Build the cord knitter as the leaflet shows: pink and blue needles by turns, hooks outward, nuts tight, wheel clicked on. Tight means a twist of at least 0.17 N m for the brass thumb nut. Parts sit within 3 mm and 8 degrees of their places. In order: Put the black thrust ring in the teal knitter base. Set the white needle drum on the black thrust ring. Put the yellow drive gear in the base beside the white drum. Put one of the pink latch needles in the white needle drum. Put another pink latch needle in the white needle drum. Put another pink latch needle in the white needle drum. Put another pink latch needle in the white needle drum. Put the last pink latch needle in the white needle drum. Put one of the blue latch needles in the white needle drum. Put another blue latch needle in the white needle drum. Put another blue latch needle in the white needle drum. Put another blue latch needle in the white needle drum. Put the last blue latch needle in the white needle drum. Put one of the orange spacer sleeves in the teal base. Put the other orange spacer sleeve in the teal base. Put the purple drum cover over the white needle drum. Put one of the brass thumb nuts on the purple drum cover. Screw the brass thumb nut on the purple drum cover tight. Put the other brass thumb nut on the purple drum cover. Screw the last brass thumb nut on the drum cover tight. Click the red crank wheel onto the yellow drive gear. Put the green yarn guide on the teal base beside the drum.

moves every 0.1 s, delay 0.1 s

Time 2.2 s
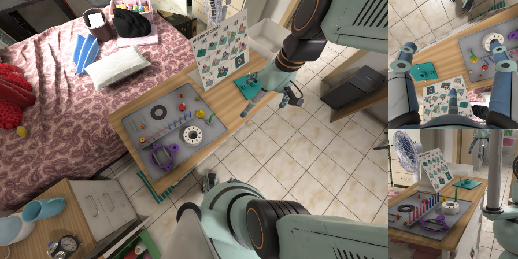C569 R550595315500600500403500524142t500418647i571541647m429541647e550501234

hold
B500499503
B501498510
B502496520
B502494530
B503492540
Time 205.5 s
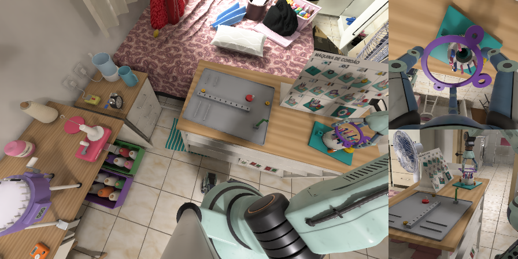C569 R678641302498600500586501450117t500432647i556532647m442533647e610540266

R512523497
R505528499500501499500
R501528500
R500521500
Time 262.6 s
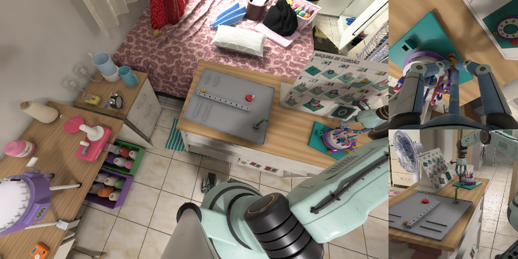C569 R694659316500600500600500495010t500484644i510507644m493508644e622571273

R498504500500511501500
R498504500500511500500
R498504501499510500500
R498504501499507501500
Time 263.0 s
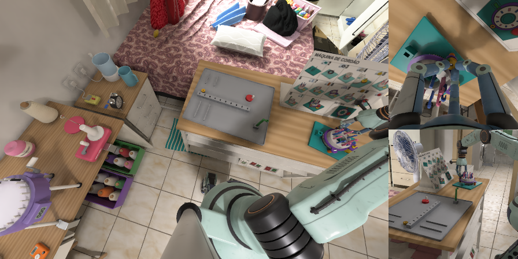C569 R694659316500600500598500480011t500484644i510507644m493508644e622571273

R498504501500503501500
hold
hold
R498504501500497501500
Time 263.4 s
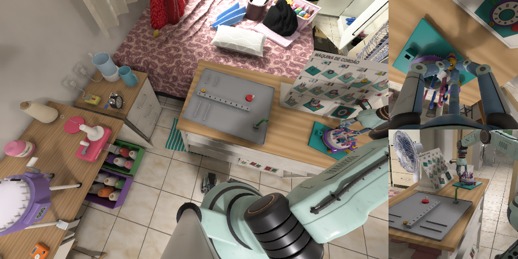C569 R694659316500600500597500476011t500484644i510507644m493508644e622571273

R498504501500493501500m527481475
R499503502500493500500t500516491i479487484m519485483
R499503502500493500500t500502499i497497497m501496497
R499503502500488501500t500490502i512505502m486505502
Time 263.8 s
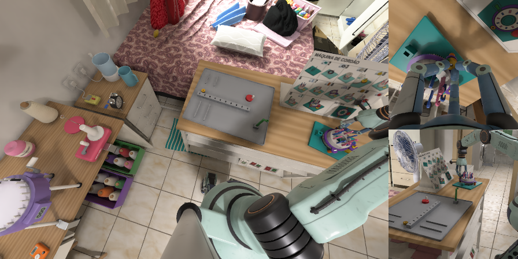C569 R694659316500600500599500485011t500484644i510508644m492508644e622571273

R499503502500482501500t500490503i513505503m486504503
R499503500500481500500t500489504i514506503m485505503
R498505498500485500500t500497504i499499502m500498502
R499503499500491500500t500498501i497498500m504498500
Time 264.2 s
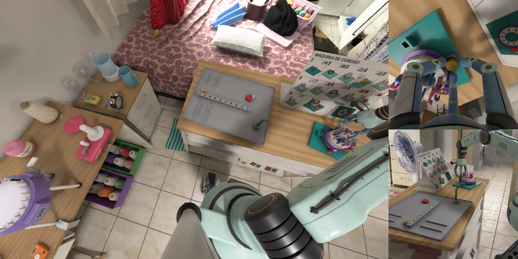C569 R693659316499600500600501509035t500475647i522513646m478512647e622572273

Ri496497500
Rt500499499i495497499m506497499
hold
Ri496498500m504498500
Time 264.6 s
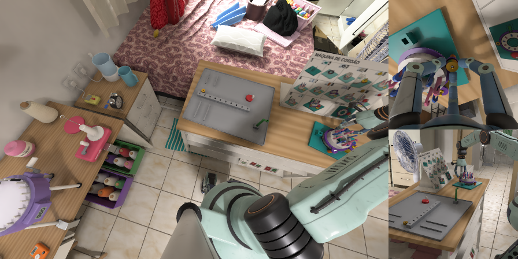C569 R693660316499600500599501514025t500475646i516509646m484509646e622572273

Rt500501500i499500500m501499500
Rt500508498i490494495m510494495
Rt500518492i478487485m522487485
Rt500526485i467481473m532482473
Rt500526484i466481471m533481471
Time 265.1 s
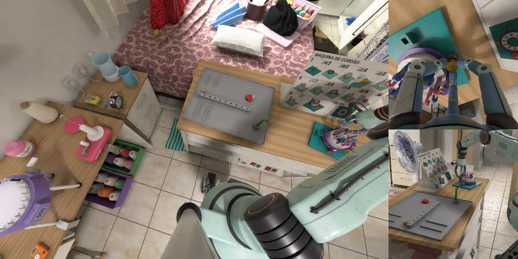C569 R693660316499600500599501514019t500479645i515508646m487507646e622572273

Rt500525485m532481472
Ri466482472
Rt500524486
R500498500500501500500
R500499500500504500500
R500499500500507500500
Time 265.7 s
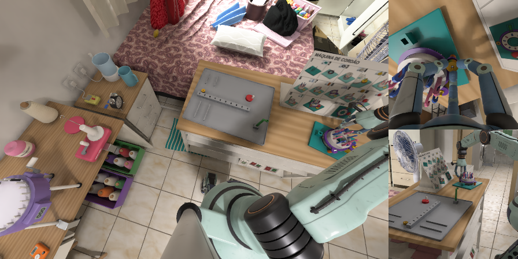C569 R693660316499600500599501513018t500480645i514508645m488507645e622572273

R500499500500508500500
R500499500500508500500
R500499500500509500500
R500499500500509500500
